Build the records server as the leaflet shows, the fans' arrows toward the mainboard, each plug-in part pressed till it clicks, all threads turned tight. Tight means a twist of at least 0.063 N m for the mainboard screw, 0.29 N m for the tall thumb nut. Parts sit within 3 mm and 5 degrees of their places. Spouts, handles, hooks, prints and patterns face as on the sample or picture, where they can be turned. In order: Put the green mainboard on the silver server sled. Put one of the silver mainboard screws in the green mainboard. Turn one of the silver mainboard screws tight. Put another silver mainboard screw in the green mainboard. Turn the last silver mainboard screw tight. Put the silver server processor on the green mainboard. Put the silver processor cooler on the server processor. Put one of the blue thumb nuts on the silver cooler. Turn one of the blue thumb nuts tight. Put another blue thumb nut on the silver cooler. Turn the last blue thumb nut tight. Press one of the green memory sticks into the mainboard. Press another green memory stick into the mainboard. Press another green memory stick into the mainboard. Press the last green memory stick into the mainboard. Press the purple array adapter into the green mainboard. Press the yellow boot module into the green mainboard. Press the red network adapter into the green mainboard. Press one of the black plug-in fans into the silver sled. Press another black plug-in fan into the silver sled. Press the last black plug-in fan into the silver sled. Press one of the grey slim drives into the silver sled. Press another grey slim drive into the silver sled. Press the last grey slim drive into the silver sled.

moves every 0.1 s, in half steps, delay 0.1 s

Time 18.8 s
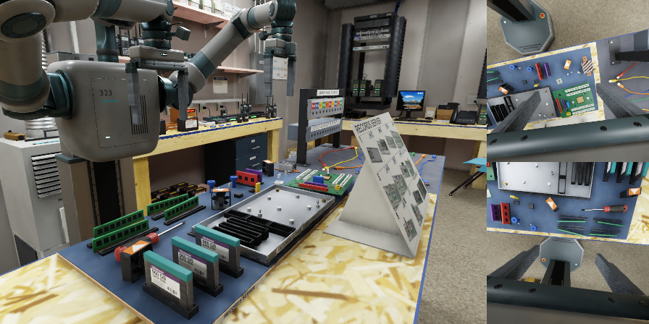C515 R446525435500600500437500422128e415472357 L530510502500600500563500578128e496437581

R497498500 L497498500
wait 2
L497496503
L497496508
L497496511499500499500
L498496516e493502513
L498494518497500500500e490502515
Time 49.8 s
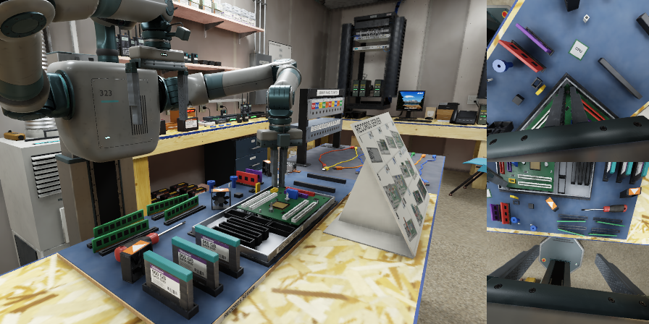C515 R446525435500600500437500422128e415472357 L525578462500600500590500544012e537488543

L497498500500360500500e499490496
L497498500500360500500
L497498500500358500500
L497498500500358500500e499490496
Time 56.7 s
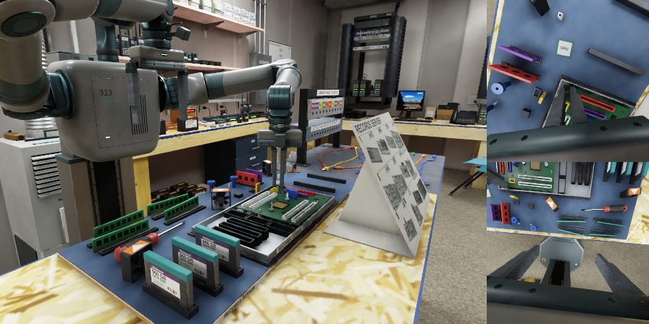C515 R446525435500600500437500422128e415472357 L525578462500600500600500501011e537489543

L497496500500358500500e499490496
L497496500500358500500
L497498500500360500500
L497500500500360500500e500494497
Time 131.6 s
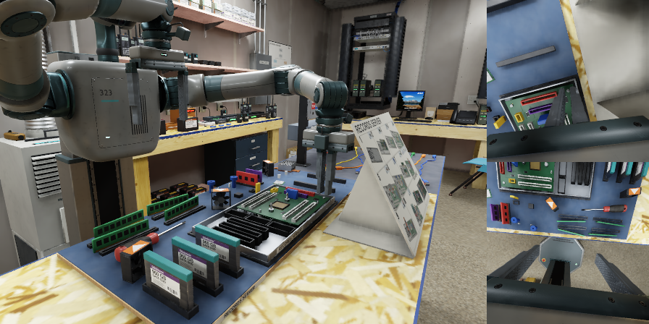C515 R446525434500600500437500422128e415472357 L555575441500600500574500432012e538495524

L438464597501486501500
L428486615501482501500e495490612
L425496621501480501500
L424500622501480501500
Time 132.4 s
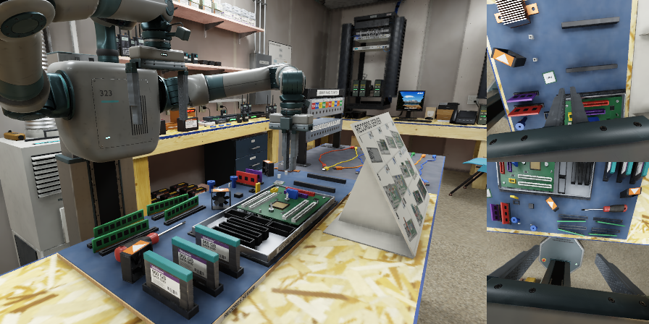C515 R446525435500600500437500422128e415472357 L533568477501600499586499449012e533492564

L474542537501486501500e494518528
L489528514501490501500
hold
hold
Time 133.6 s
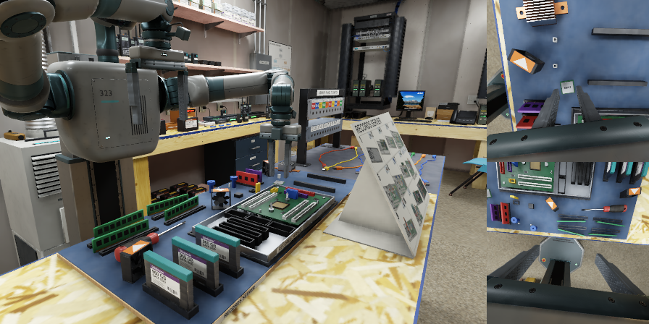C515 R446525435500600500437500422128e415472357 L529577485500600500590500457039e532496568

L500526503
L499516501
hold
L497500500
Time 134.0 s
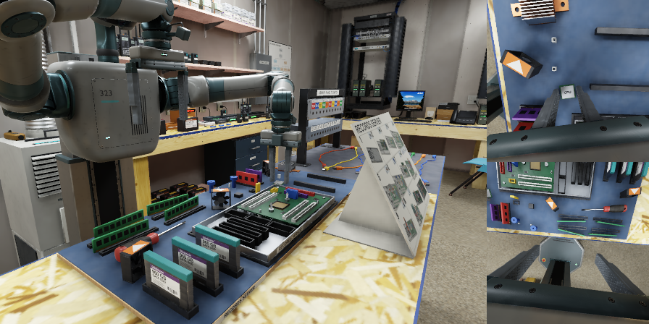C515 R446525435500600500437500422128e415472357 L529582485500600500590500457039e532498568

hold
hold
L497498500500498500461
hold
hold
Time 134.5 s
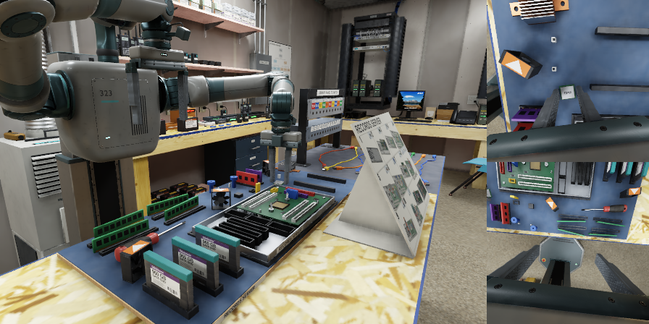C515 R446525435500600500437500422128e415472357 L529583485500600500591500458029e532498569

hold
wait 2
L497488500
L497472500
L496448487499490499500
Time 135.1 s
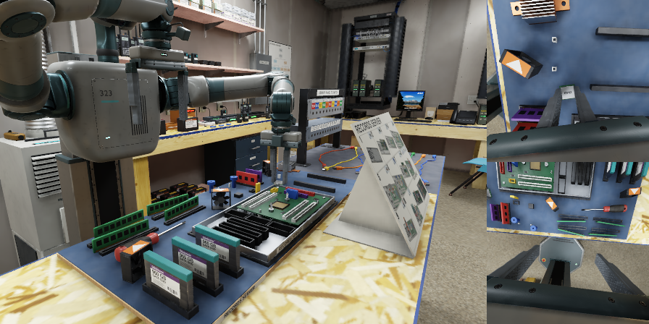C515 R446525435500600500437500422128e415472357 L529582485500600500591500458029e532498569

L493420465499470499500e505456470
L488418431500450500500
L484438392501434501500
L480468365501422501500
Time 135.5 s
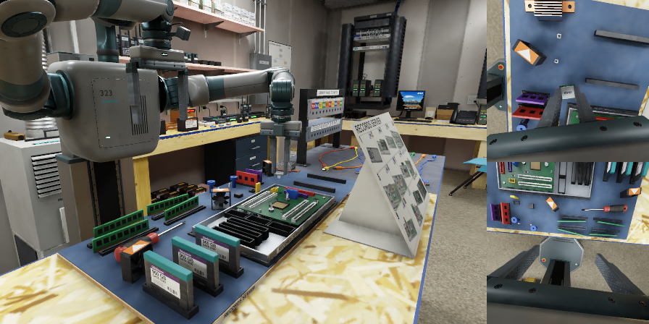C515 R446525435500600500437500422128e415472357 L529572481500600499596499471029e533492565

L479488353500416500500
L477496348499412499500e511480343
L477498348499410499500e502482344
L477498351499410499500e492484346
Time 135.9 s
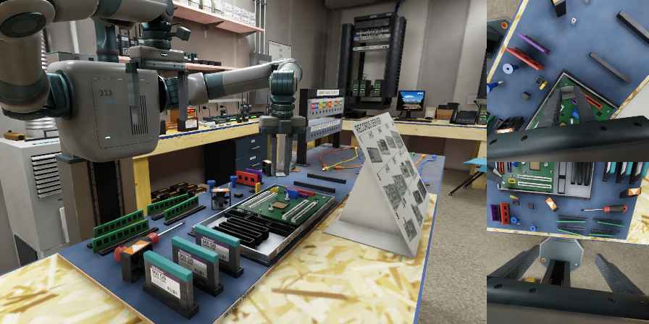C515 R446525434500600500437500422128e415472357 L526568457500600501598500519029e537487540

L479502356499414499500e484492353
L481508378499420499500e483500380
L487516412497428500500e485504414
L491518450496446499500
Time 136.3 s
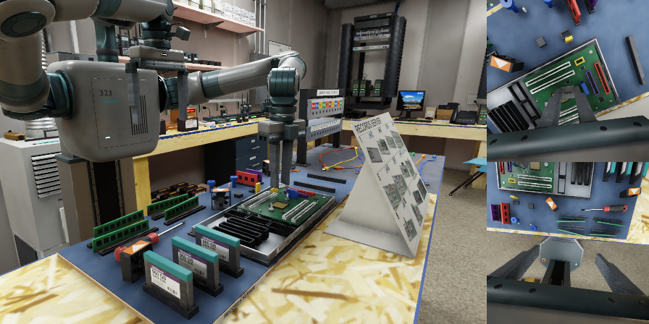C515 R446525434500600500437500422128e415472358 L523569432500600501577499564029e535485514

L496512479497468500500
hold
hold
hold
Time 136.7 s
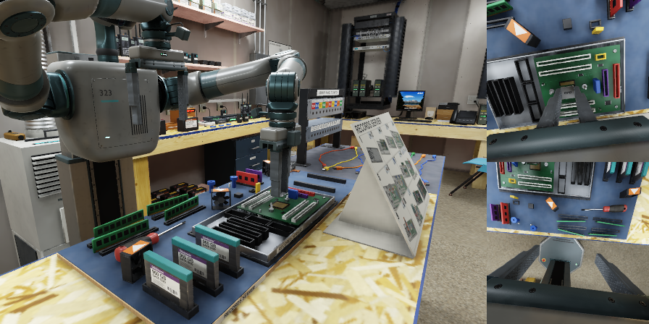C515 R446525435500600500437500422128e415472358 L522571426500600500559500581029e534485508

L499514501
L499530501
L499538501
L497534500
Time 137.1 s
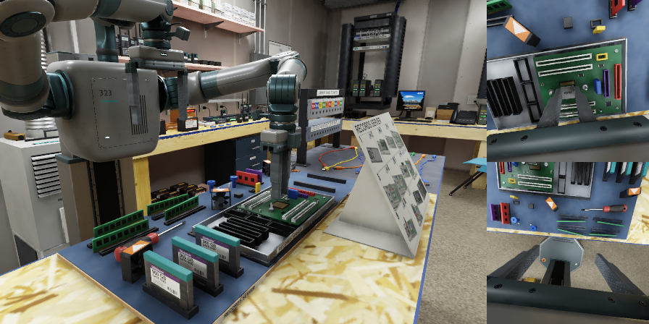C515 R446525434500600500437500422128e415472357 L522573426500600500558500581029e534487508

L499522499
hold
L499502501
hold
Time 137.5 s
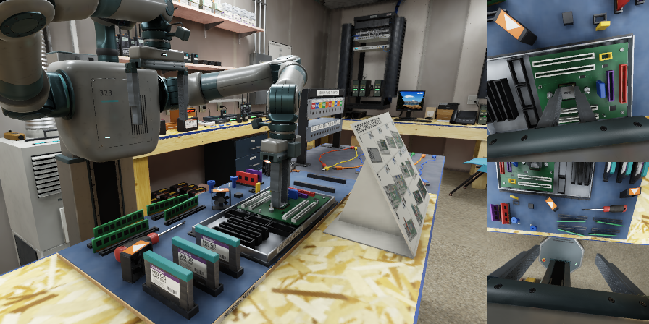C515 R446525435500600500437500422128e415472357 L522578425500600500558500581029e534489507

hold
L499500501501500499511
hold
L499498501
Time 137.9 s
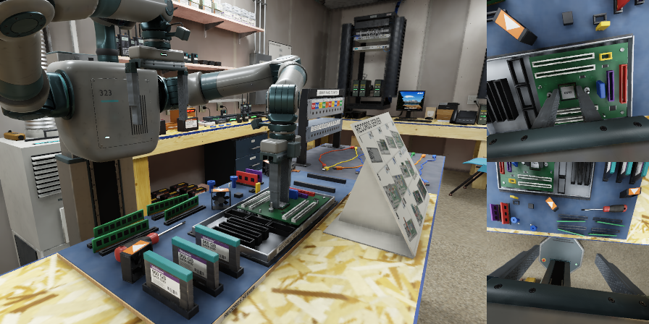C515 R446525434500600500437500422128e415472357 L522578425500600500558500581040e534489507

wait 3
L499488501
L497474500
L500450508
L501422524e497456528
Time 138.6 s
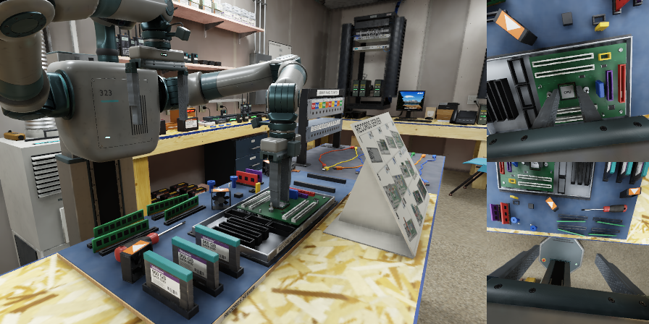C515 R446525434500600500437500422128e415472357 L522577426500600500558500581040e534489507

L509416555500498500500
L516434591500496500500
L524464622500496500500
L528486637500496500500
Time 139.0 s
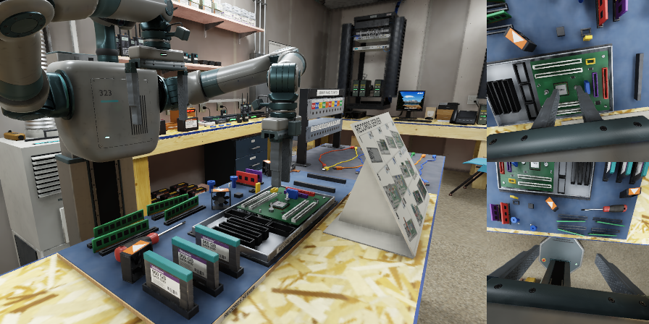C515 R446525434500600500437500422128e415472357 L524565433500600500558500582040e535482516

L528496643500496500500e506510640
L528498643500494500500e497510643
L527498642501494501500e490516641
L527498642501494501500e482520641
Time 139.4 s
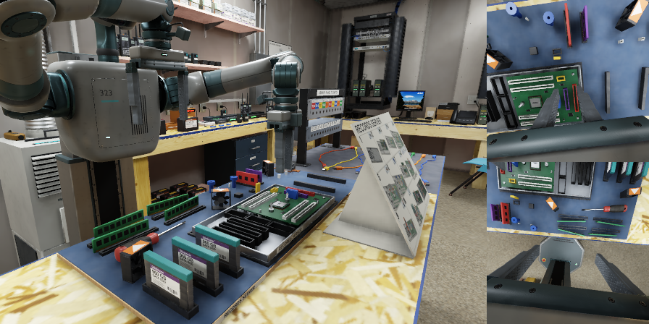C515 R446525435500600500437500422128e415472357 L529563457501600499556500583040e536482541

L527498642
L528498643503494500500
L528498643
L527498642501494499500
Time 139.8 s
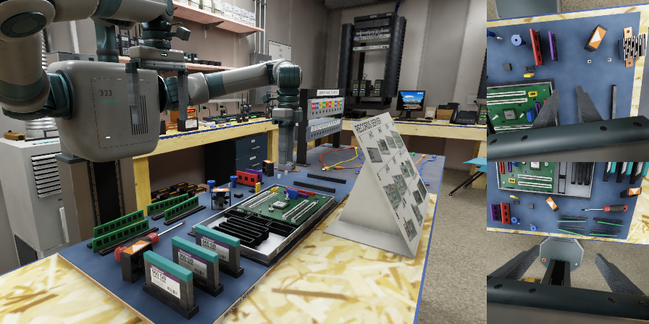C515 R446525435500600500437500422128e415472357 L534563481500600499553501585040e531487567

L527498642501494499500
L527498642
L527504639503496500500
L524514630501496501500
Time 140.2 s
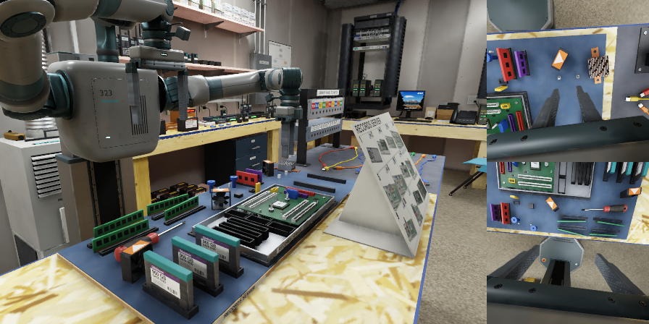C515 R446525435500600500437500422128e415472357 L539563506501600499550500587040e522495590

L520524603
L513532568501496499500
L505528534
hold
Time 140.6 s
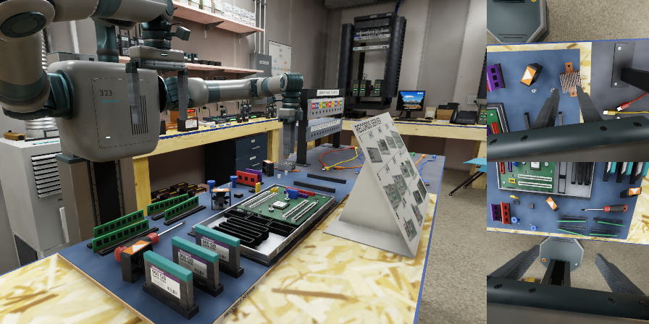C515 R446525435500600500437500422128e415472357 L543568526500600499548501588040e511504605

L497506503
hold
hold
hold
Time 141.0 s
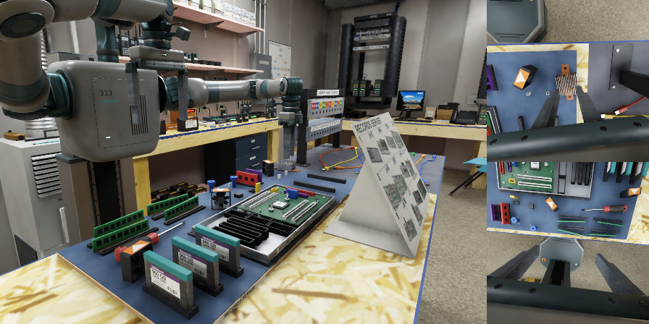C515 R446525435500600500437500422128e415472357 L543569527501600500548500588040e511505605

L496504501500498500524
L493514501
L491524503
L490530504
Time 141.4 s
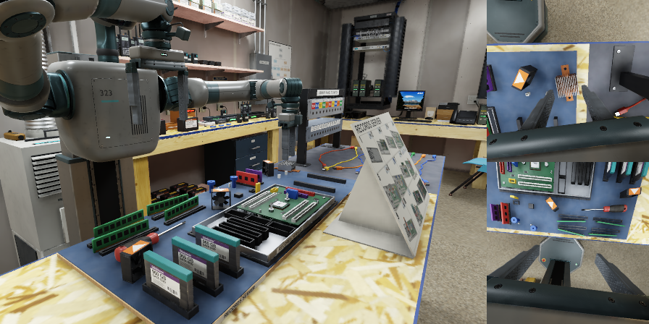C515 R446525435500600500437500422128e415472357 L543571527500600500547500588064e511505605

L490532504
L494532503
L497530500
L497526500
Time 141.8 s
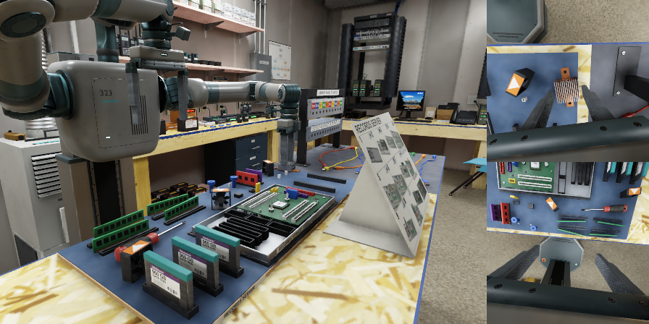C515 R446525435500600500437500422128e415472357 L542577527500600500547500588064e510506606

L497516500
hold
L497500500
hold
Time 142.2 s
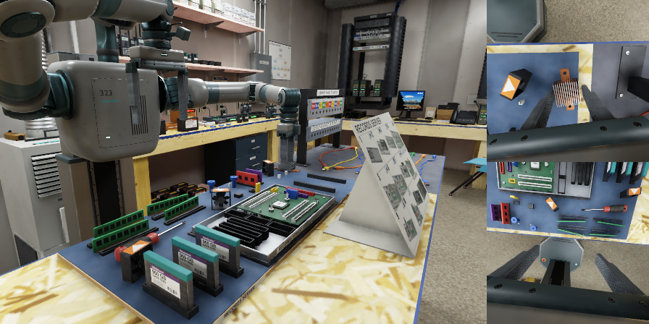C515 R446525435500600500437500422128e415472357 L542580527500600500547500588064e510507606

hold
L499498499500500500460
L499498499500500500460
L497498500500500500490
L497498500500500500490
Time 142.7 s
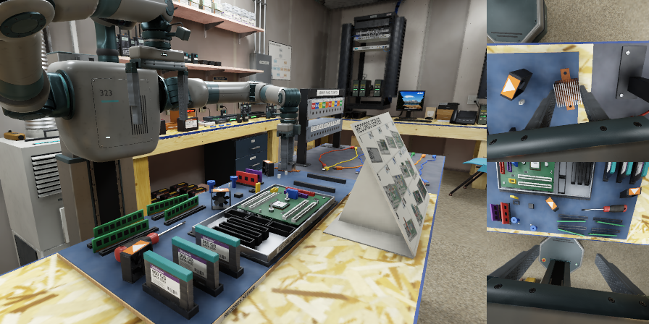C515 R446525435500600500437500422128e415472357 L542580527500600500547500588053e510507606

L497498500500500500490
hold
L497490500
L497476500
L497448491500508500500
L493416479500520500500e513474482
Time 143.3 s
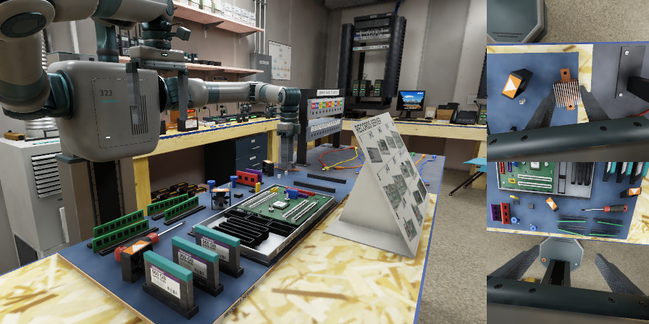C515 R446525435500600500437500422128e415472357 L542578527500600500547500588053e510507606

L488408450500534500500e532458461
L481422415500544500500e550442434
L473452384501550499500
L472476365501554499500
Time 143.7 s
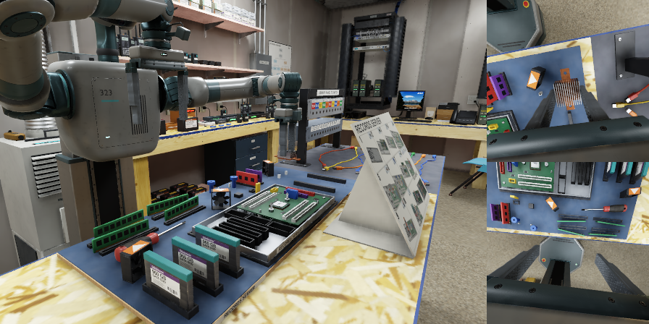C515 R446525435500600500437500422128e415472357 L540564515500600500567500574053e517498597

L469490360500558500500
L469494357499562501500
L466496357499564501500e557458363
L467496355497566500500e548460358
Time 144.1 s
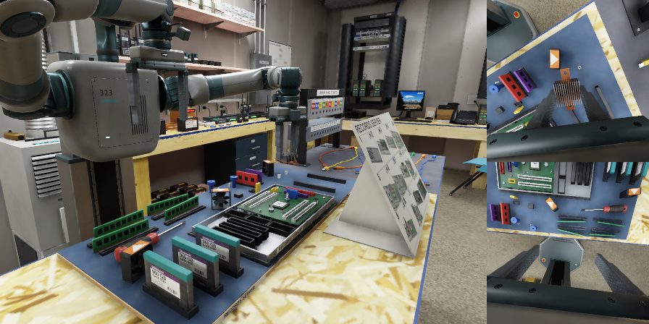C515 R446525435500600500437500422128e415472357 L536563494500600501586500551053e526491581

L467498355499568499500
L467498355499568499500
L469498357500568500500
L469496357499566501500e517488352
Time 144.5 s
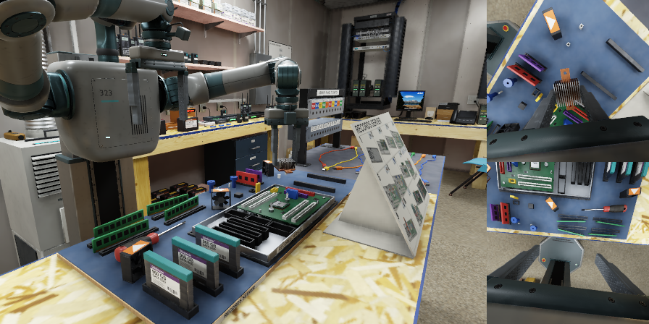C515 R446525435500600500437500422128e415472357 L531563469500600501599500513053e534485556

L467496358499566501500e509490354
L467496358497562500500e500494354
L469498360499560499500e494502357
L470502367499556499500e489508366
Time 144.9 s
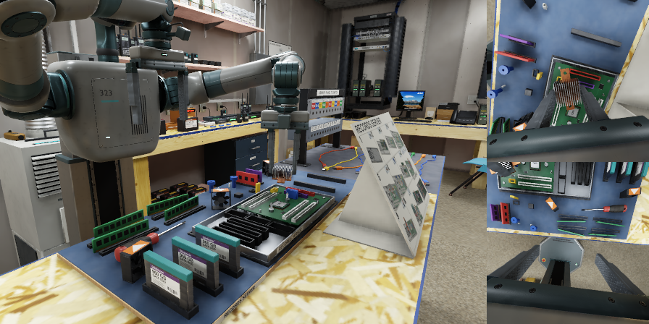C515 R446525435500600500437500422128e415472358 L526563445499600501597501474053e536483531

L474508388499552499500e487516387
L482514422499546499500e489518421
L491514456497534500500
L496508482497520500500
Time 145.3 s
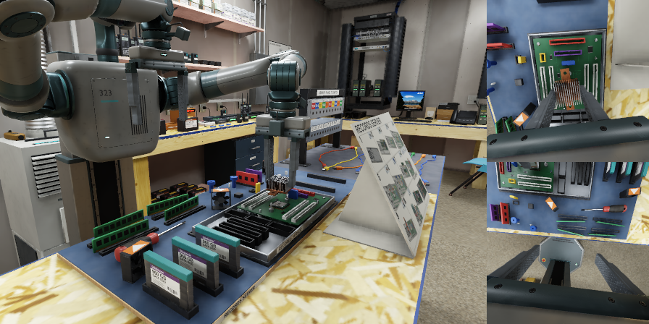C515 R446525434500600500437500422128e415472358 L523565427500600501585501447053e534485511

hold
hold
hold
L499510501
L499522501
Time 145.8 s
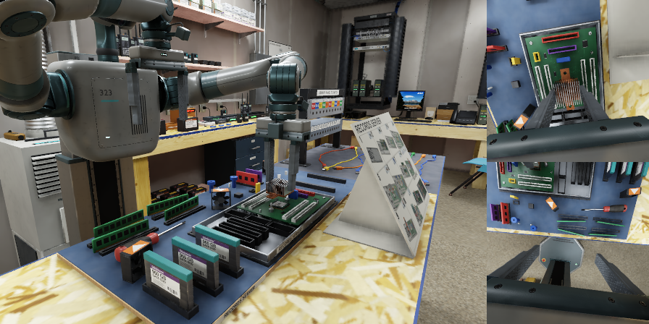C515 R446525435500600500437500422128e415472357 L522566425500600500581500442053e534486509

L499530501
L499528501
L497526500
L497522500
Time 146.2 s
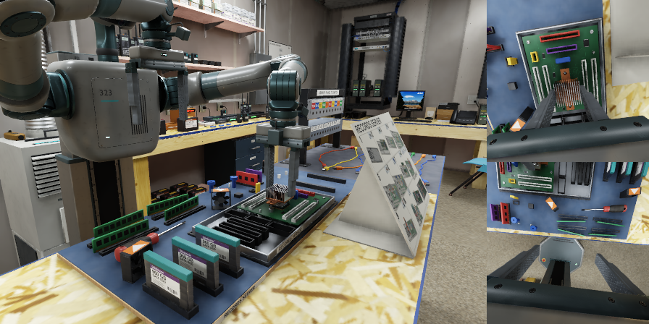C515 R446525434500600500437500422128e415472357 L523571425500600500581500442053e535489508

L497514500
hold
hold
hold
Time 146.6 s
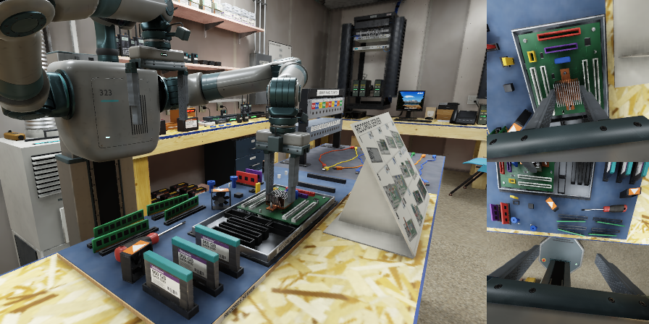C515 R446525434500600500437500422128e415472357 L522574425500600500581500442053e535491508

hold
R496512496 L497498503501500499510
R494528489
R492558474
R490584462 L499494499
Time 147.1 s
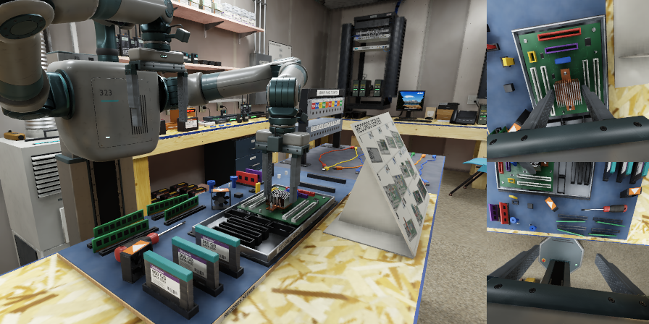C515 R446527434500600500437500422128e415473357 L522574426500600500581500442063e535491508

R488608450 L499482499
R486618446 L497464500
R486618449e458596454 L491436511500494500500e496464513
R486610455 L483416525500482500500e495452527
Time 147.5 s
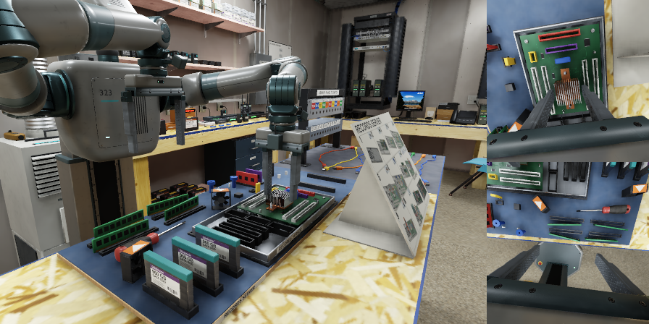C515 R445544426500600500437500422128e411487350 L523572425500600500581500442063e535490508

R488586465 L463432559500460500500e500454548
R492558474 L444466589500440500500e504464569
R496530487 L430498611500420500500e506476581
L424512619500408500500e506486584
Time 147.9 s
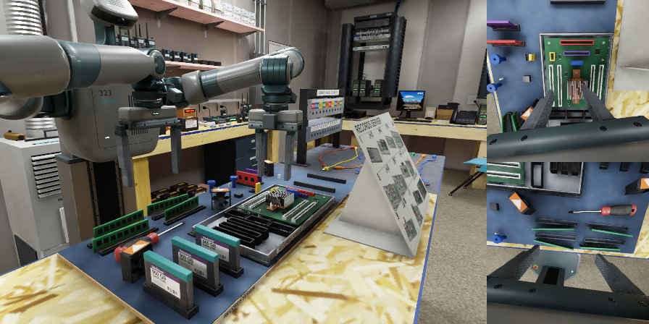C515 R443560419500600500437500422128e405499344 L517561433501600500591499458063e534482516

L424518622500400503500e503490583
L422520621500398503500
L425520615500398503500
L428518607501402501500
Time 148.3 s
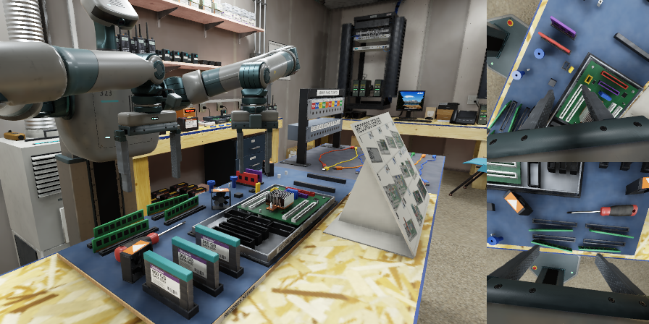C515 R443562418500600500437500422128e404501344 L505564453501600499599499513063e535479531

L445514584501412501500
L460508559501424501500e497494531
L478504532501450501500
hold
